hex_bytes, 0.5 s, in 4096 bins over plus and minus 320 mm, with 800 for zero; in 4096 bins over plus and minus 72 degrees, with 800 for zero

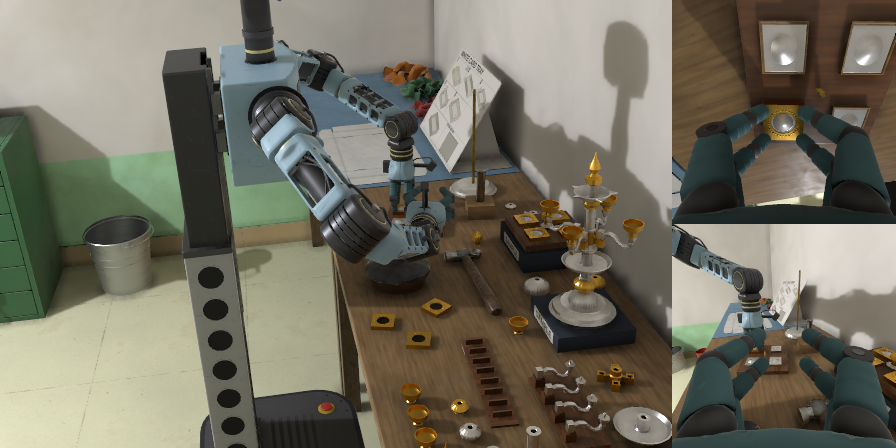R 167 782 1671, 21 0 98, 98 0 -21, 36, tips 19 -26 131, 19 26 131, -19 26 131, -19 -25 131. L 121 929 1957, -1 100 1, -19 1 -98, 29, tips 18 22 130, 19 -23 130, -19 -23 131, -19 22 130. Base. Camera 967, -3 45 89, 100 6 0

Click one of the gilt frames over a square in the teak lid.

8027FC7FE800800800AE28008008008008008008008008008008008007F98048028008008007FD80091B85F80069A8A68006938AC8009678A6800800800
